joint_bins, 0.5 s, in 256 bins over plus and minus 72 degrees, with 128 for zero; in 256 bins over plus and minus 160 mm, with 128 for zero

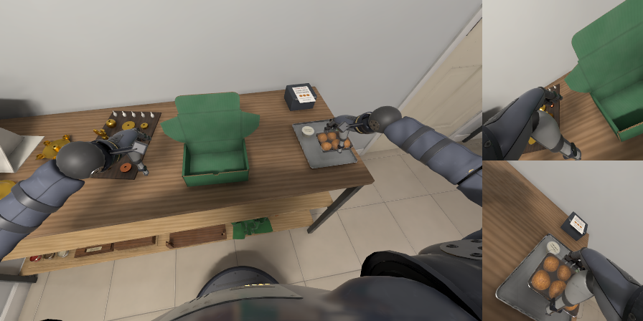R joints 24 66 -35 91 58 -46 17, 550 -446 892, 0 0 -100, 100 3 0, 87, tips 15 -6 125, 21 98 126, 4 95 125, -13 94 122, -28 93 108. L joints 30 53 -41 123 28 -68 56, 526 211 981, 17 -14 -98, -98 0 -17, 96, tips 15 12 123, 21 -104 125, 4 -107 125, -12 -107 122, -28 -104 102. Torso joints 762. Base. Head -10 55. Camera 121 -13 1462, 56 -10 -82, -17 -98 0

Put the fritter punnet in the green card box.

138 123 124 138 146 119 93 192 128 128 128 128 128 128 128 128 128 128 128 128 128 128 128 128 128 128 128 128 128 128 255 128 128 128 128 128 128 128 128 128 128 128 128 128 128 128 128 128 128 128 128 128
